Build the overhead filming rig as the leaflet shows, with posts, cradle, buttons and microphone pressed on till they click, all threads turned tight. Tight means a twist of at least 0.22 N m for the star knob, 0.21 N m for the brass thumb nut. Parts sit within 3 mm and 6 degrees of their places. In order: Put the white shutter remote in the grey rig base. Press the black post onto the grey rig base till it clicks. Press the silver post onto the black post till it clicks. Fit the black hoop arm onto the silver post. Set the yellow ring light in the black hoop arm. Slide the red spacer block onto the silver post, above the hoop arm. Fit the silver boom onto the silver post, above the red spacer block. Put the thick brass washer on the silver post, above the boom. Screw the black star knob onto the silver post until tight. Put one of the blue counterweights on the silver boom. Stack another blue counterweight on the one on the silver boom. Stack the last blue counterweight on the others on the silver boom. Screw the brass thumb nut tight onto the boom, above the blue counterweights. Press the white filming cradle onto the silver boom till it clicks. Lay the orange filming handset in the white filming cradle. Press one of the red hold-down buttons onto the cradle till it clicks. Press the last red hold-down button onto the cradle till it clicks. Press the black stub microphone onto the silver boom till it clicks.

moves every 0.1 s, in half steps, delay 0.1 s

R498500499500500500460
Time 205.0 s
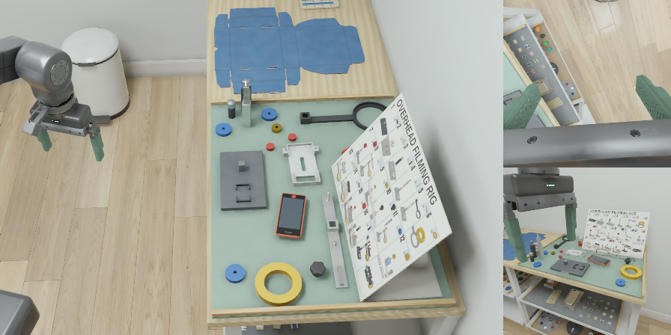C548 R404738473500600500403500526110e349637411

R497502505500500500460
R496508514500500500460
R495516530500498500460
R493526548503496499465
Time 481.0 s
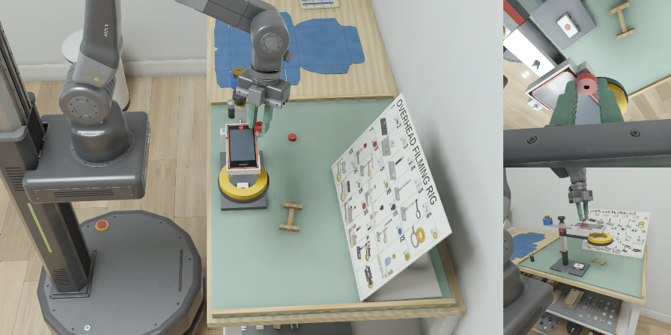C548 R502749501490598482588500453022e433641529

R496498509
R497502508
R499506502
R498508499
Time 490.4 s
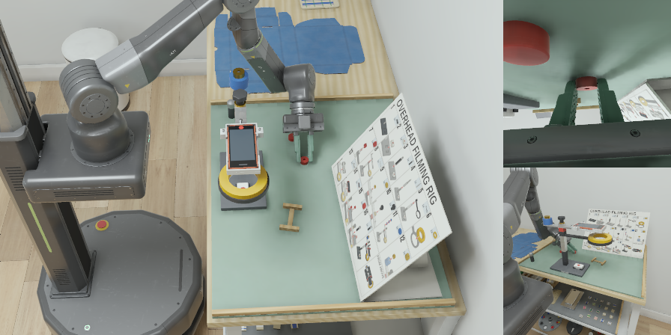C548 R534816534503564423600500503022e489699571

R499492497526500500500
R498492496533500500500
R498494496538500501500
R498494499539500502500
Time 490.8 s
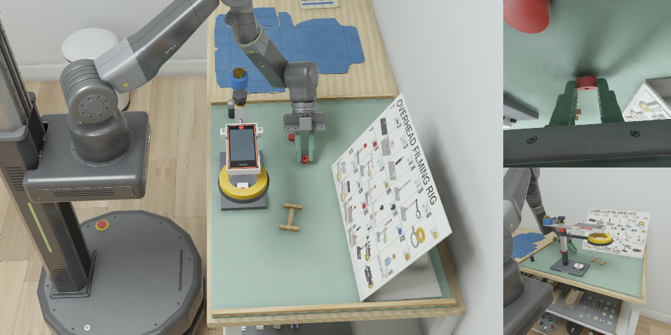C548 R535815534503579439600500504022e487691565

R498494499537500502500
R498494499537500502500
R498496499538500501500
R498498499538500501500
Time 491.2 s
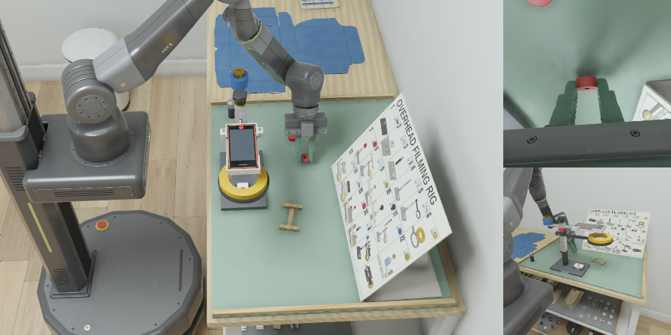C548 R535814534501593464600500504022e485683556

R498498499537500502500
R498498499537500502500
R498498499538500501500
R497498501538500504500
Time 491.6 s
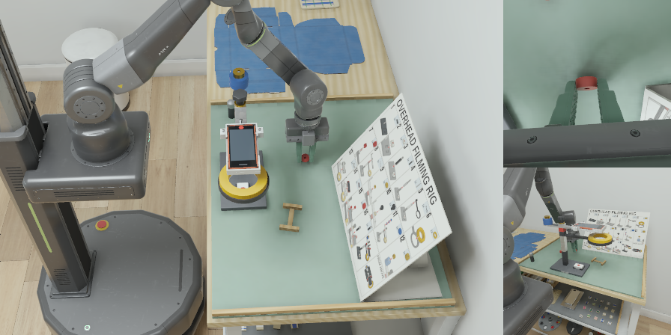C548 R535814534501600492600500504022e484678547

R497500501538500504500
R497502501538500501500
R497502501538500501500
R497500501537500502500
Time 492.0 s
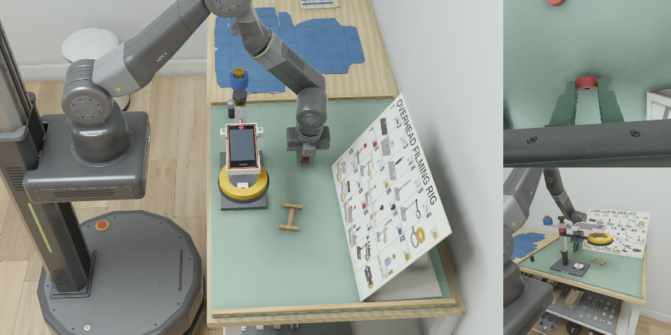C548 R535814534500598520600500503022e485678536

R499500502539500502500
R499502502539500502500
R499504502538500501500
R499504502535500501500
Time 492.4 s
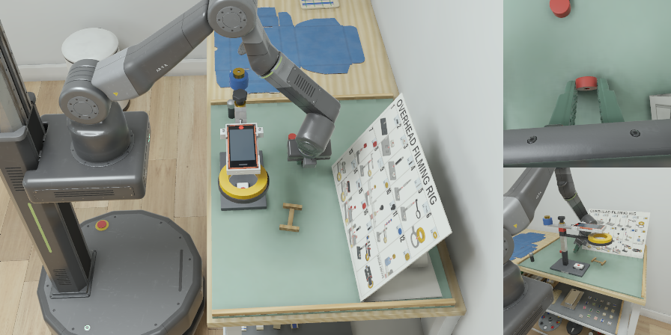C548 R535815534499588547600500503022e489682525

R497504501529500503500
R497504501522500500500
R497502501512500500500
hold
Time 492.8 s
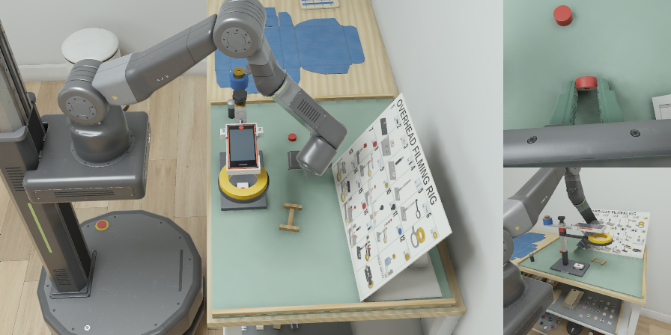C548 R535816534498577564600500503022e492689516

hold
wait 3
R498498503
hold
hold
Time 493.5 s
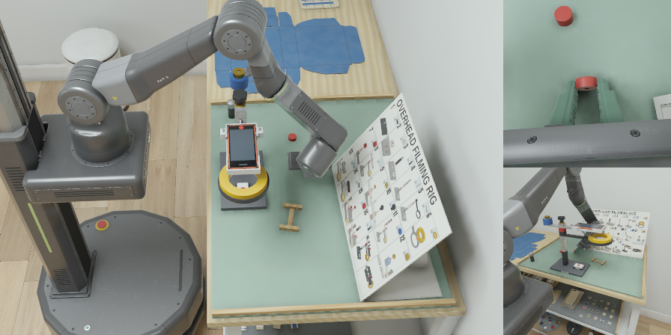C548 R535816534498577564600500503022e492689515

hold
R499500502500500500515
hold
hold
hold
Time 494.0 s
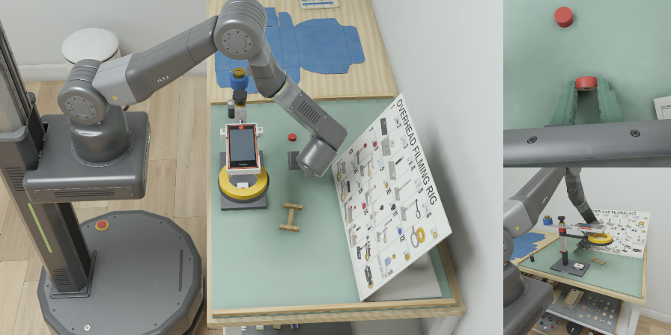C548 R535816535498577564600500503022e492690515

hold
hold
R498498499496500499500
R498498499488500500500
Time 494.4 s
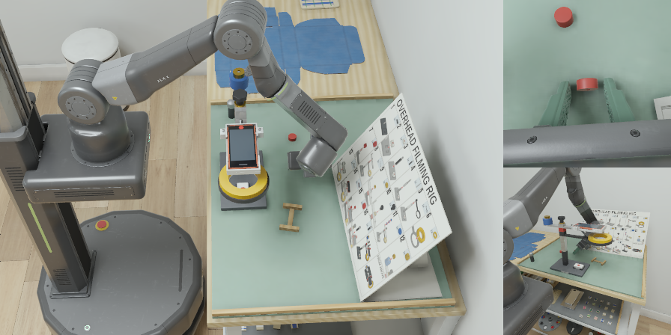C548 R535816535498577564600500503037e492690515

R499498502479500499500
R498498503471500497500
R498496503463500498500
R499496502462500499500
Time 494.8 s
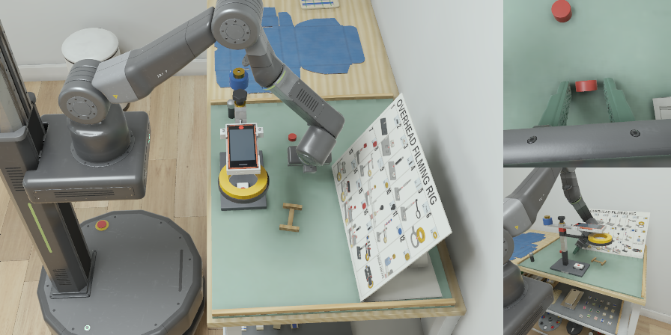C548 R535816534498585552600500503037e490685521

R499496502462500499500
R497498501463500498500
R499498502463498498500
R499498502463500498500
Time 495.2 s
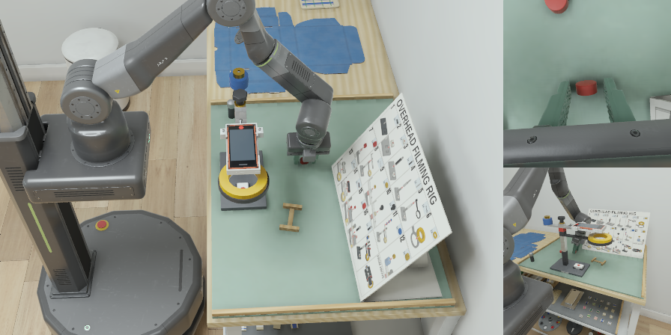C548 R534815535499597526600500503037e487680533

R498498503463500498500
R498498503463500498500
R499500502463500498500
R497500501462500499500
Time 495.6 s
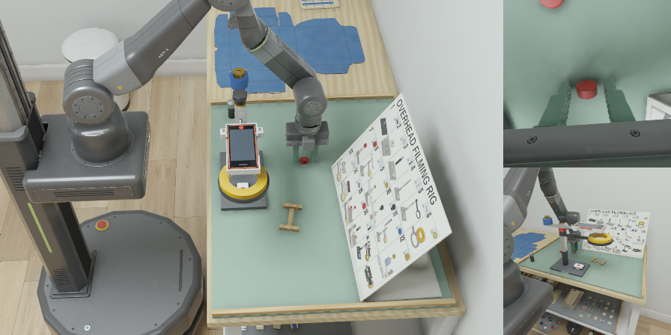C548 R535815535500600499600500504037e485679544

R500500500462500499500
R500500500463500498500
R500500500463500498500
R497500501463500498500
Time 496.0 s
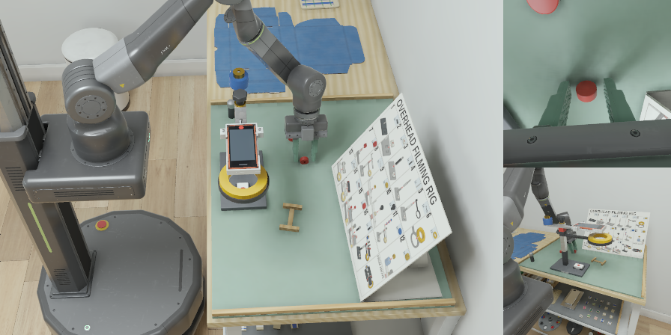C548 R535816536501596471600500504037e485682554

R498502499463500498500
R500500500463500498500
R500500500468500498500
R498500499475500498500
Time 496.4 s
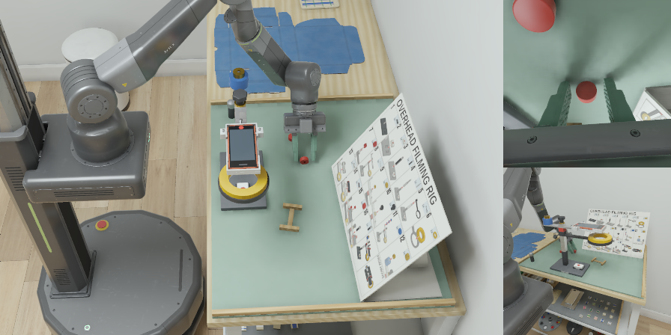C548 R535816536502584446600500504037e486689563

R498500499485500497500
hold
hold
hold
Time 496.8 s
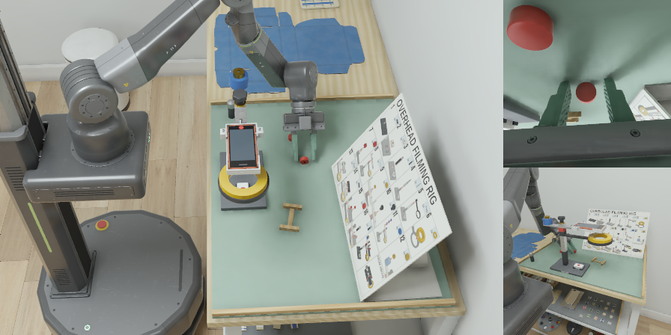C548 R535816536503576435600499504037e487693567

hold
hold
R498498496
hold
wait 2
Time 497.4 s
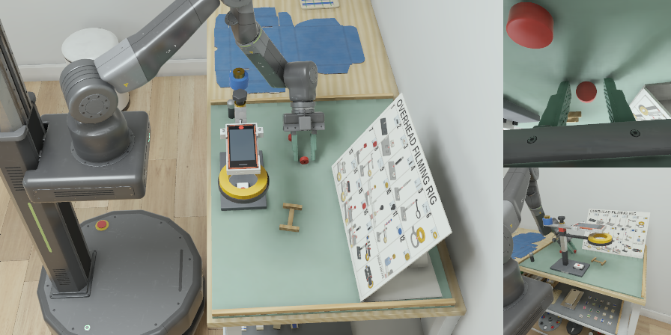C548 R535816536503576436600499504037e487693567

hold
R498500496500500500463
hold
hold
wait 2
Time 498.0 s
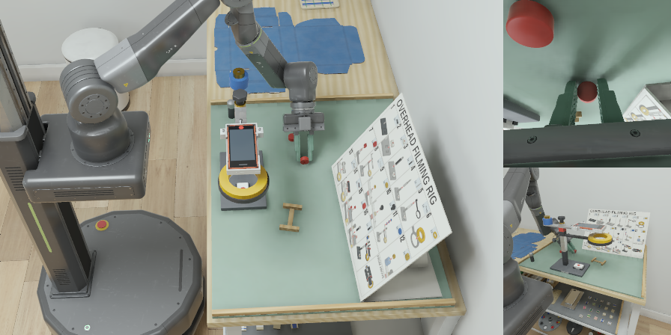C548 R534816535503576436600500504022e487693567

hold
R498496499507500500500
R498494499516500501500
R498492499528500501500
R498492499535500501500
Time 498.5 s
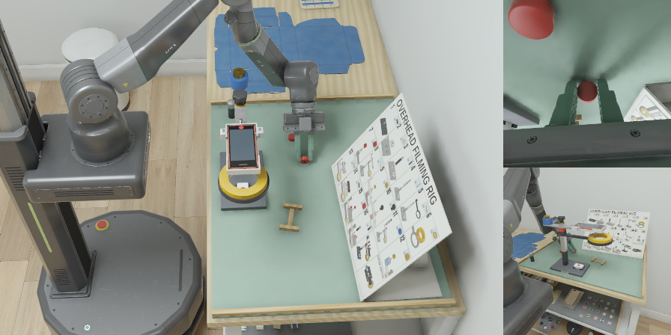C548 R534816535502582442600500504022e487691565

R498492499537500502500
R499494502537500502500
R499496502538500501500
R497496501538500501500
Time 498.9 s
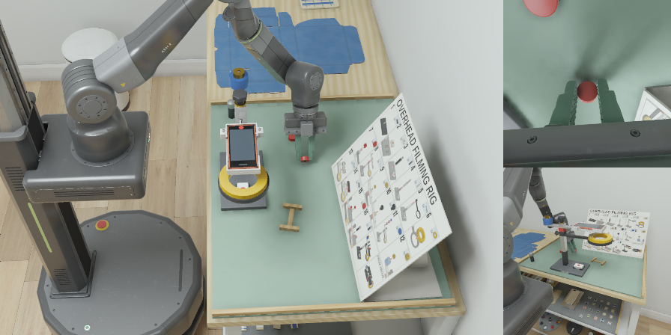C548 R535815536501594467600500504022e485683556

R498494499538500501500
R498496499537500502500
R497498501537500502500
R497498501538500504500
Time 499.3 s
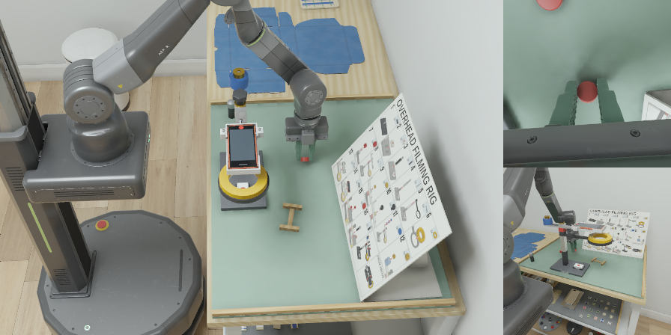C548 R534814536501600495600500504022e484678547

R497498501538500504500
R497498501538500501500
R497498501538500501500
R497500501538500504500
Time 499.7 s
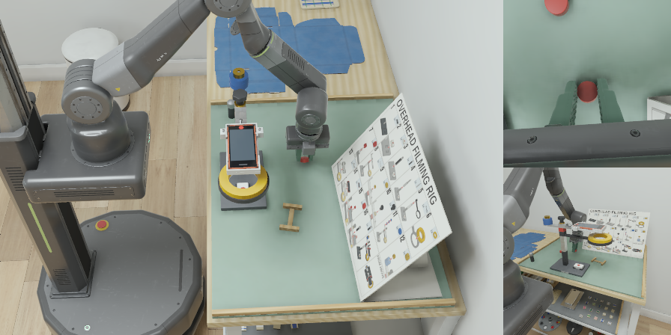C548 R534814536500597523600500503022e485678536

R500500500539500502500
R500500500538500501500
R497502501538500501500
R497502501538500501500
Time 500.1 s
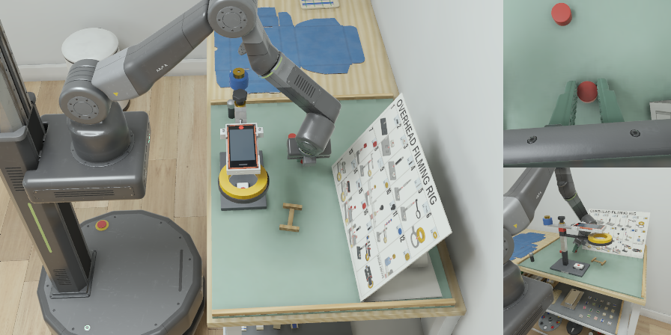C548 R535814536498587550600500503022e489682525

R498502499538500501500
R498504499535500501500
R498504499529500503500
R497504501521500501500
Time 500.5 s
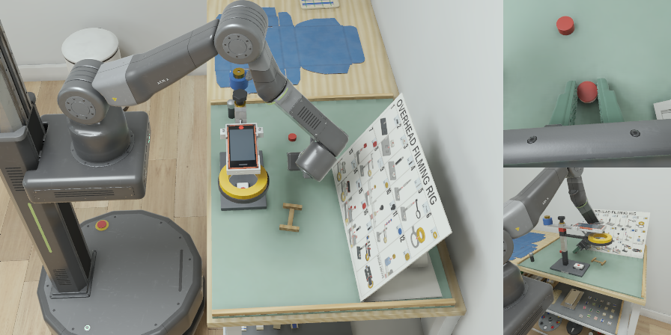C548 R535815536498570571600500503022e493691514

R497502501512500500500
hold
hold
R499502502498500499519
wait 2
